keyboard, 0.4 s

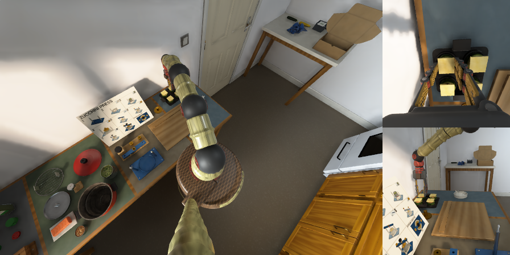R -187 931 881, -1 100 0, 69 0 -72, 45. Base. Camera 986, 0 90 43, 100 0 0

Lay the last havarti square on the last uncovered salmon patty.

> z14
